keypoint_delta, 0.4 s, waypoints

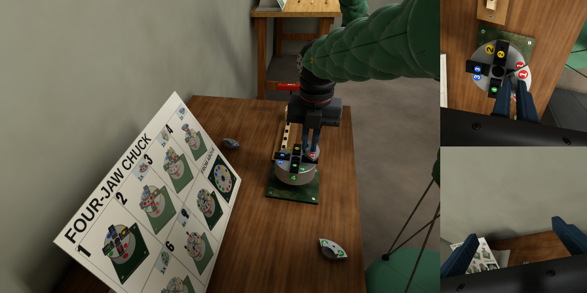R 175 108 996, -94 29 -15, -3 37 93, 110. L 177 463 581, 0 100 -1, 96 0 -27, 9. Camera 1416, -5 61 79, 100 8 0

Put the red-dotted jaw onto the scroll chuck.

R500500500500500500500500500 L499512499492501505510501500
